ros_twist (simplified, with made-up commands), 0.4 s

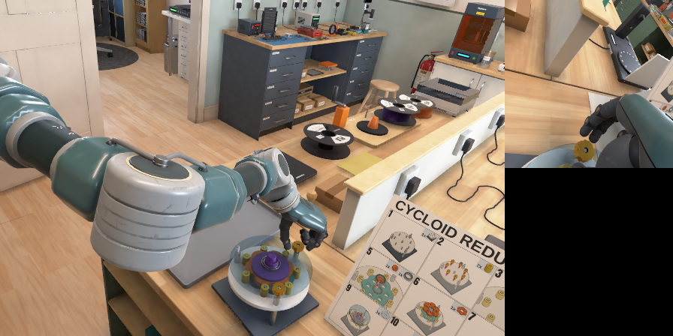R 501 -460 122, 0 -1 -100, 86 -51 0, 32, tips 15 24 124, 23 70 126, 6 70 125, -10 40 65, -21 39 60. Base. Camera -46 -775 659, 65 56 -51, 70 -70 12

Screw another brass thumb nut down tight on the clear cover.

twist: {linear: {x: -0.001, y: 0.000, z: 0.001}, angular: {x: 0.02, y: -0.01, z: -0.02}}
gripper: {position: 0.022}
thumb: {thumb_x: 0.001, thumb_y: 0.011, thumb_z: -0.001}
index: {index_x: 0.000, index_y: -0.018, index_z: 0.000}
middle: {middle_x: 0.000, middle_y: -0.013, middle_z: 0.000}
ring: {ring_x: 0.000, ring_y: 0.000, ring_z: 0.000}
little: {little_x: 0.000, little_y: 0.000, little_z: 0.000}
cmd_vel: {linear: {x: 0.000, y: 0.000}, angular: {z: 0.000}}
